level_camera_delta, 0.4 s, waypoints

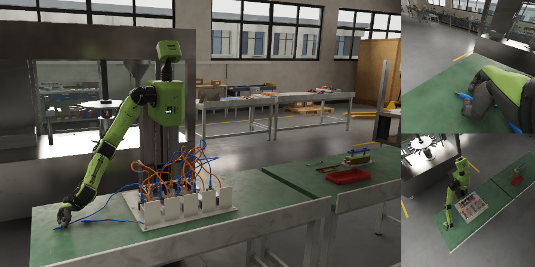R -628 771 1317, -29 93 -24, -66 -2 75, 9, tips 18 30 107, 18 64 108, 6 43 74, -10 40 66. Base. Camera 1629, 0 24 97, 100 -1 0

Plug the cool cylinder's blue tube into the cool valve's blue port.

R499512500500500498501t500501499i500499499m500501500r500500500 B500500500
